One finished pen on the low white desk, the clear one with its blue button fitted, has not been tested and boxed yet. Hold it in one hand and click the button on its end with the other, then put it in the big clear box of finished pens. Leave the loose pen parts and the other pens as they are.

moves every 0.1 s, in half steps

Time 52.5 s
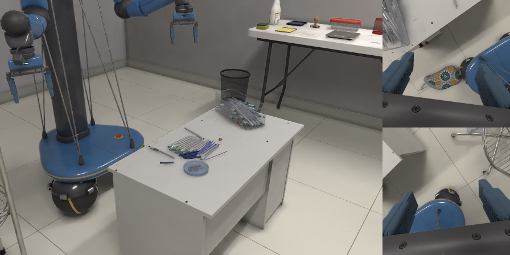C526 R375605508509599494410506456094e353556589 L493588644507597477402503482094e419556687

R500500500500500500484 L500500500500500500490
R507498505499496497500 L500500500502524494500
R519496511499488491468 L500500500505560487480
R530494517499480487500 L500498500505586481500
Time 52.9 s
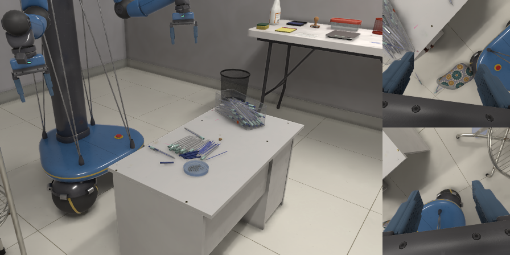C526 R377604509513599494412508453075e353556590 L493588644507597477400508503093e419556687

R537492522497474484470 L500498500506598477471
R542490526499472480500 L500500500507602475500
R543490527499472480482 L500500500507604475489
R543490527497472480500 L500500500508600477500
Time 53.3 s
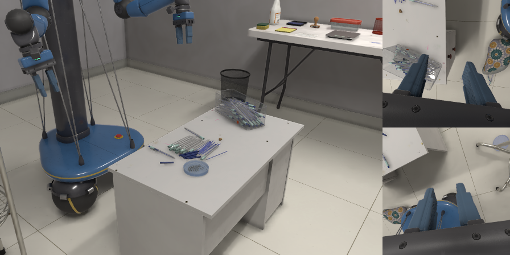C526 R388602515529596497428519433030e352556593 L493588644507597477441523578054e419556687

R543490527497470480482 L500500500508594479490
R543490527497470480500 L494504483505572481500
R543490529499470480484 L487508455503540480491
R543490529499472478500 L479512428502522477500
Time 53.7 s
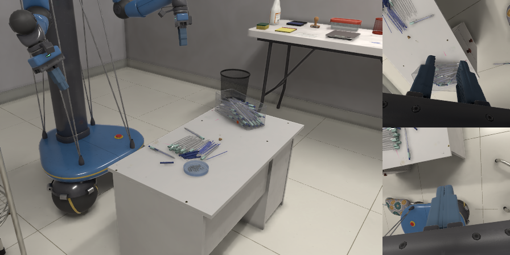C526 R397600521543590504449527419000e352556596 L491589637512597477485525596035e418556687

R543490529499472478500 L477516413501520475494
R543490529497470480500 L475518406499522474500
R543490529497470480500 L473518405499522474500
R542488530499472480500 L473518405499522474500
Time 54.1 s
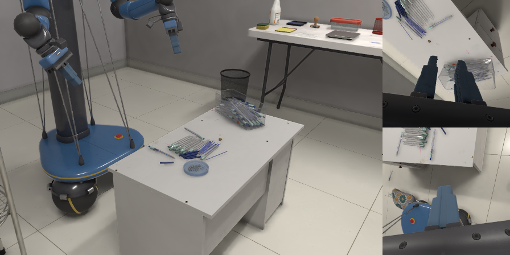C526 R407598528554583513473532409000e352556596 L486593617527593474507525597029e415556687

R542488530499472480500 L474518403499522474500
R541490528497470480500 L474518403499522474500
R541488528498470478500 L475518401500522472500
R540488530499470478500 L475516401500522472500
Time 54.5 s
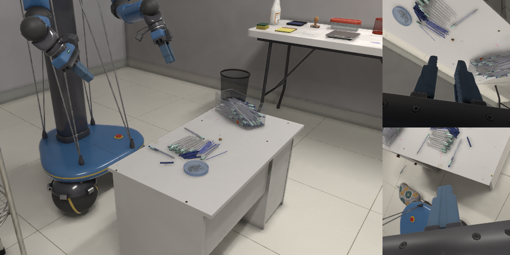C526 R416595534563574525499532405000e352556595 L480597595541586469528521594029e416556683

R540488530499470480500 L474516403499522474500
R540488530497472480500 L475518401499524474500
R536488528497474480500 L475520401499524474500
R533490525498476482500 L475520406499522474500
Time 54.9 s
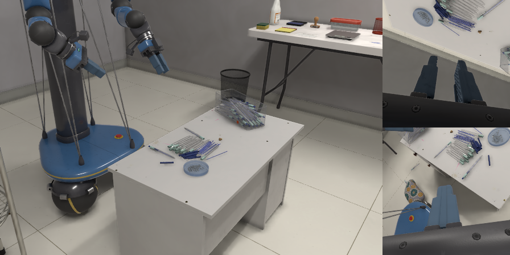C526 R425593541566565537524528407000e354556593 L474602574551577461548513587029e418555674

R528492521499478487500 L474518407501522475500
R523494519500482489500 L478518415500520477500
R518494515500486489500 L483518425499516480500
R511494510498490493500 L488520440499514485500
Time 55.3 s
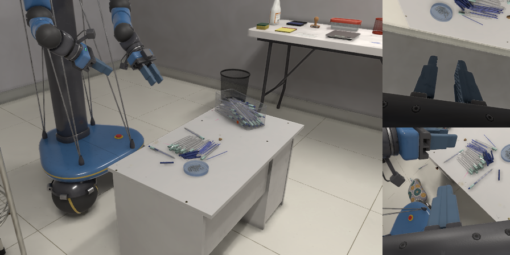C526 R429592544566560545537525411000e356556590 L470606558557568454560504580029e419552662

R505496504 L492520452500512487500
L496514471499508491500
R500500500 L498504489
hold
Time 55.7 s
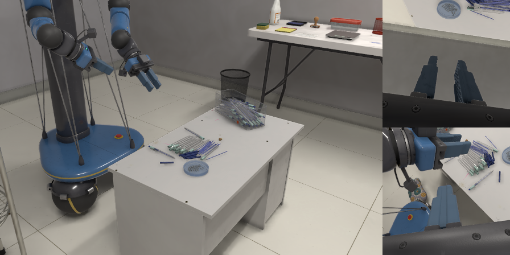C526 R430592544566560545539525411000e356555589 L468609551558564450565500576029e419550655

L499500502
hold
R500502500 L500502500
R500510500e500510500 L500510500e500510500
R500520500e500522500 L500520500e500522500
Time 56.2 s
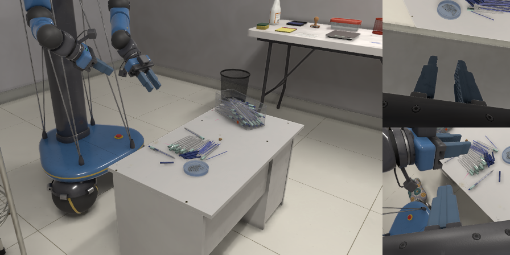C526 R430593544566560545539525411000e356556589 L468610551558564450565500576029e419550655

R500530500e500532500 L500530500e499532502
R500538500e500538500 L500536500e500538500
R500546500e500542500 L500546500e501540498
R500550500e500542500 L500550500e501540496
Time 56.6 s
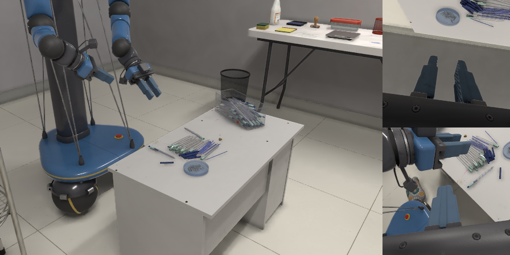C526 R430601544566560545539525411000e356564589 L468618551558564450565500576029e419558655

R500546500e500540500 L500546500e501540498
R500542500e500540500 L500542500e500540500
R500540500e500540500 L500540500e500540500
R500536500e500540500 L500536500e499542502
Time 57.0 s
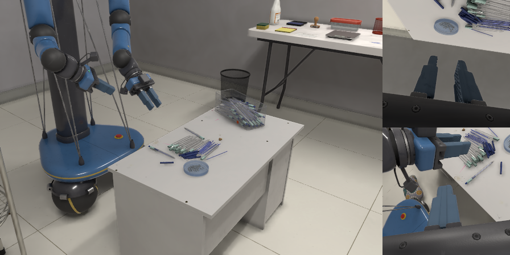C526 R430611544566560545539525411000e356573589 L468629551558564450565500576029e419567655

R500538500e500540500 L500538500e499542502
R500540500e500540500 L500542500e500540500
R500540500e500540500 L500540500e500540500
R500540500e500540500 L500538500e500540500
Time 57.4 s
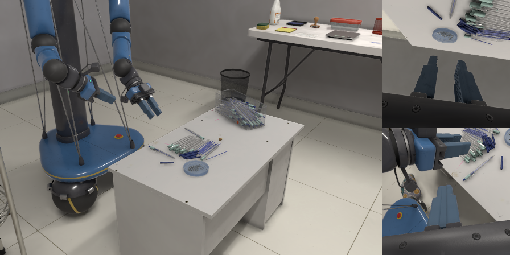C526 R430620544566560545539525411000e356582589 L468637551558564450565500576029e419576655

R499538502e500540500 L500538500e499540502
R499538502e500540500 L500538500e500540500
R500540500e500540500 L500540500e500540500
R500538500e500540500 L500538500e499540502
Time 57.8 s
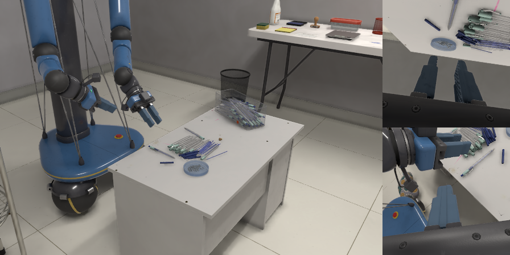C526 R430629545566560545539525411000e356591590 L468646551558564450565500576029e419585655

R498540499e500540500 L500540500e500540500
R498538499e500540500 L500538500e499540502
R500538500e500540500 L500538500e499542502
R500540500e500542500 L500540500e499542502
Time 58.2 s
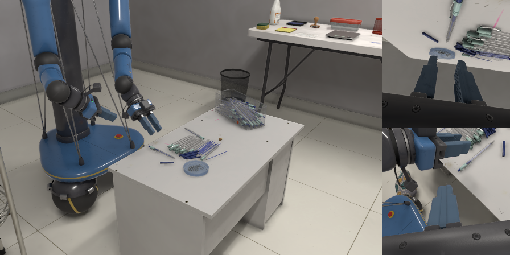C526 R430638544566560545539525411000e356600590 L468655551558564450565500576029e419594655

R500540500e500542500 L499542502e499542502
R500538500e500540500 L500538500e499542502
R500534500e500540500 L500532500e499542502
R500524500e500536500 L500524500e499538504
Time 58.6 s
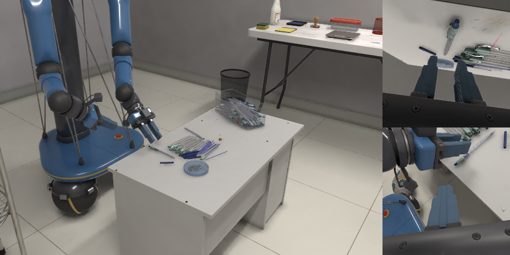C526 R430647544566560545539525411000e356609590 L468664551558564450565500576029e419603655

R500514500e500522500 L500514500e499524504
hold
hold
L499502502
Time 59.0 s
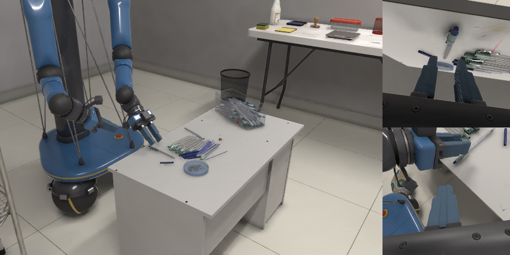C526 R430648544566560545539525411000e356612589 L468665551558564450565500576029e419606655

hold
hold
L515506488
L528514476
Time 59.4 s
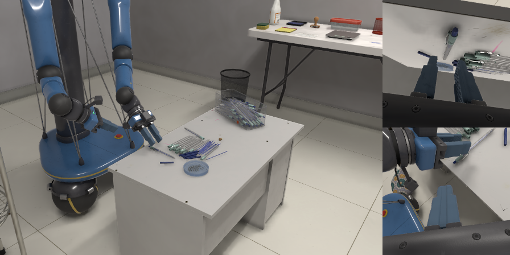C526 R430648544566560545539525411000e356612589 L469666551558564450565500576029e420606654

L531516473
L527518478500500500491
L521518484
L512518490
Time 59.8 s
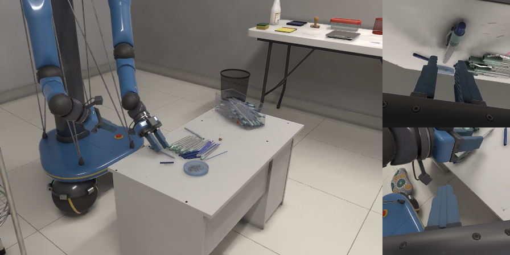C526 R430648544566560545539525411000e356612589 L476670545558564450565500576028e424601645

L504514495
L500508500
L499506502
L500504500
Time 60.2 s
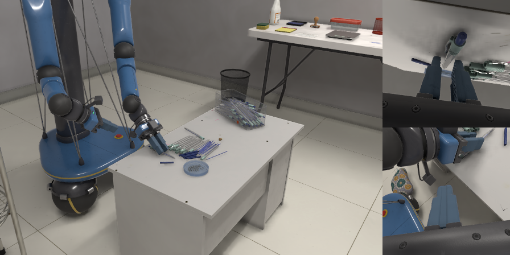C526 R430648544566560545539525411000e356612589 L476672544558564450565500576020e424600643

hold
hold
L500502500500500500481
hold
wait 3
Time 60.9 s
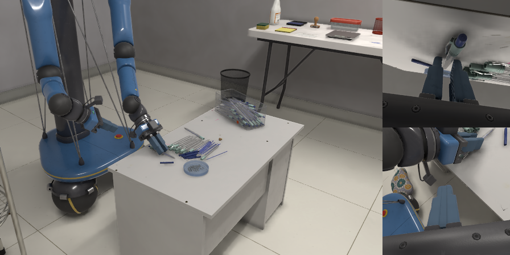C526 R430648544566560545539525411000e356612589 L476673544558564450565500576009e424599643

hold
hold
hold
L504480501
L505458504499500502500
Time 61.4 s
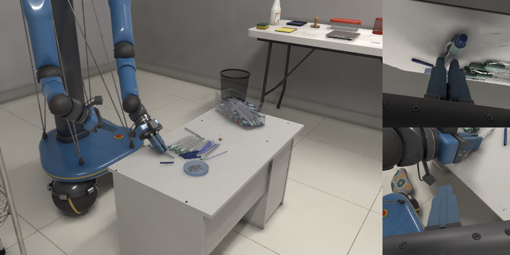C526 R430648544566560545539525411000e356612589 L476671544558564450565500576008e424600644

L505444508494504511500
R502496505 L507440515490506522500
R518488521501498498500 L510444519486508527500
R534480540501496498500 L513450522483510530500
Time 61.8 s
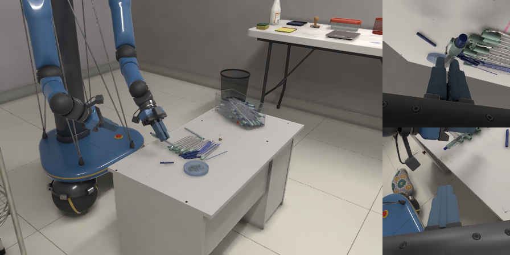C526 R432647546566559546539525411000e356612590 L478659547547568444567515573008e425605655

R549472558499496497500 L517456528482510532500
R559468571500494496500 L519460530482510532500
R565466577500492496500 L520464533485510531500
R568468576500494496500 L521468535485510531500
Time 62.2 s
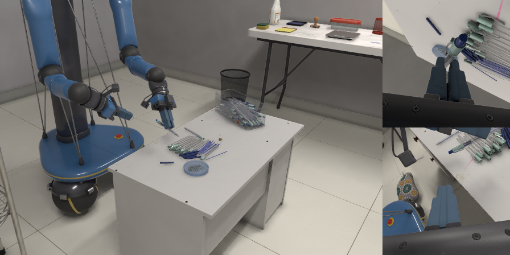C526 R444641561565558549544523413000e356613594 L482650554526569432565539565008e427608663

R570472577500494496500 L523474536485510531500
R572476577500494496500 L523478536485508529500
R573482574500494496500 L522480534486508527500
R571490569500494496500 L517484530487506523500
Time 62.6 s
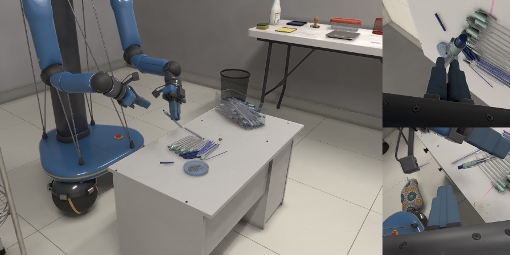C526 R460636578564557551548521415000e359613595 L487644562506564423559560555008e431609668

R563500560500494496500 L515488523489504517500
R555508548499496497500 L511492517493504512500
R544514536499496497500 L505494510497504508500
R533516525
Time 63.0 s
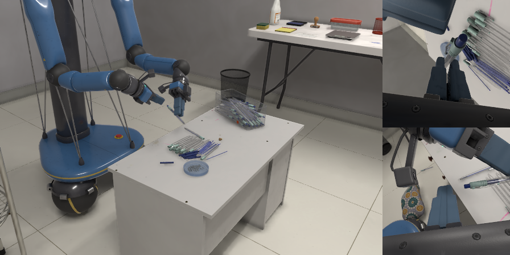C526 R472637589563556553552520417000e365612594 L489642566497560420554568549008e434608669

R519510511 L500500500
hold
R500500500
hold
R501500498
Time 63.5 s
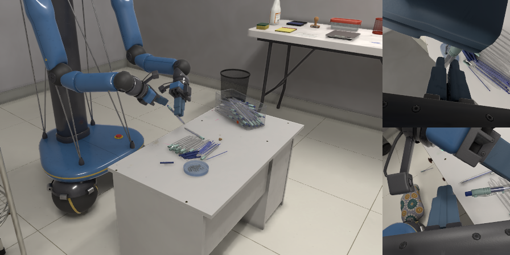C526 R475639591564556553553519417000e366611594 L490642566497560420554568549008e434608669

R507504488
R512506479
R515506478
R513504481
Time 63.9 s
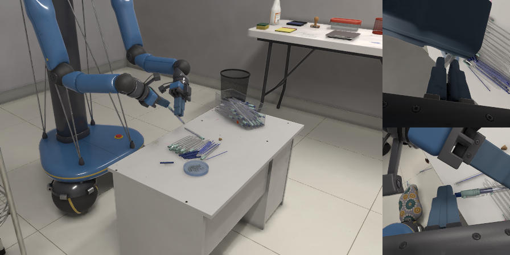C526 R477640587564556553553520417000e369611592 L490642566497560420554568550008e434608669

R509502486
R505500491
R503500492
R505500493
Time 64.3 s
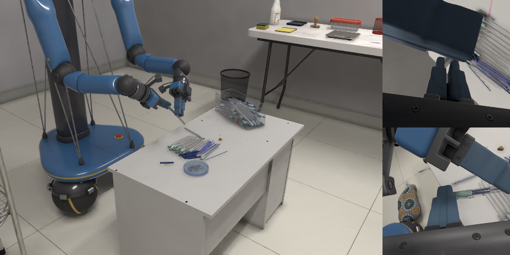C526 R478640585563556554553520417000e371610591 L490642566498560420554568549008e434608669

R505502491 L499500502500500500500
hold
R496498505
R490494516
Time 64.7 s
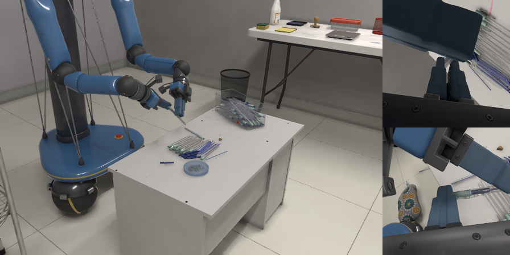C526 R479640584563556554553520418000e371610591 L490642565498559420554568549008e434608669

R493494514
hold
hold
hold
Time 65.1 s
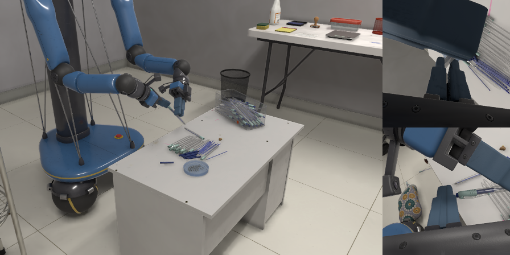C526 R477640587564556553552519417000e369611592 L490642566498560420554568549008e434608669

R501500496
R505502491
R505502491
R505502493
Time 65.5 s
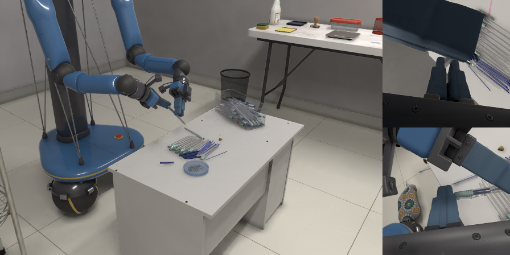C526 R478640585563556554553520417000e370610591 L490642566498560420554568549008e434608669

R503500492
R503500492
R505502491
hold
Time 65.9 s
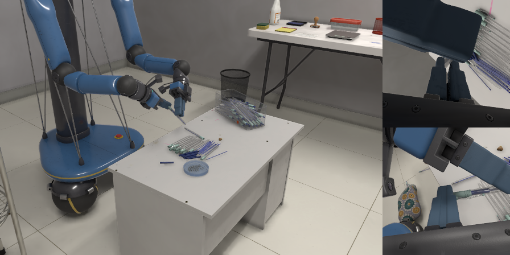C526 R479640584563556554553520418000e371610591 L490642566498559420554568549008e434608669

R500498500
R495496507
R491494514
R489496517
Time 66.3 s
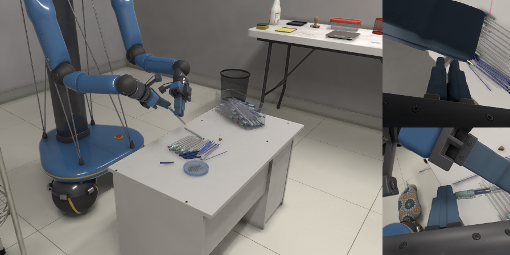C526 R478640586563556554553520417000e370610592 L490642566498560420554568549008e434608669

hold
R497498503
hold
hold
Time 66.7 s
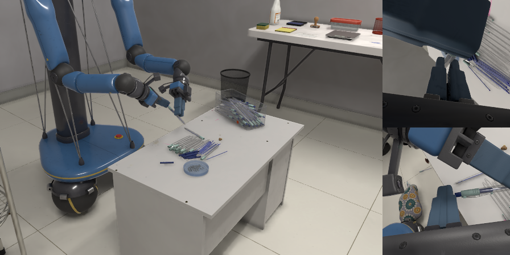C526 R477639587564556553552519417000e368611593 L490642566498560420554568549008e434608669

R484488496 L514498514
R467474490 L534494530501498498500
R454464479 L552492545505496491500
R449458471500500500520 L563492555510496484500
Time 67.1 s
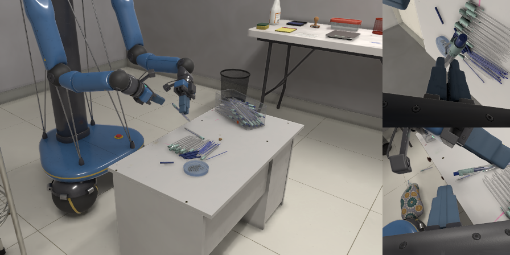C526 R471634585564556553552519417000e365612593 L496642572500561421555566551008e435608670

R452460468 L570490564511494481500
R459464468500500500540 L576490571514492480500
R467470473 L577492573515492478500
R475478480500500500540 L577492575515492478500
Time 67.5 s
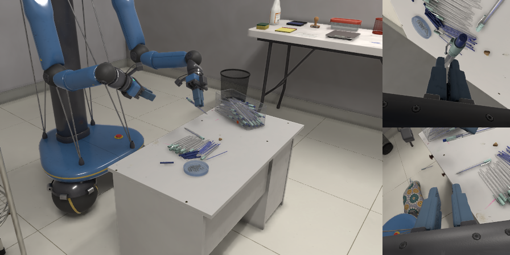C526 R461627578564556553552519417028e361612594 L513640587514567427561552560008e438608673

R485488488500500500532 L577492575514492480500
R495496496500498500538 L577494575514492480500
L577496573515492478500
R502500501500500500523 L577496575515492478500
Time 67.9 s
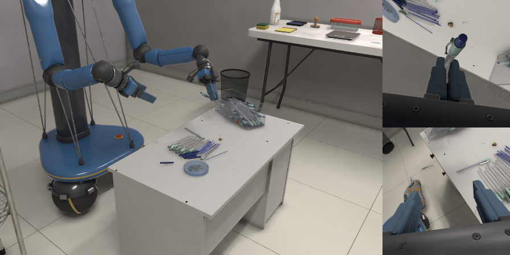C526 R459625576564556553553519417080e361612593 L530638604529571436565534568008e442607676

L577498575515492478500
L577500575515492478500
L575504574515492478500
L571510573512492479500
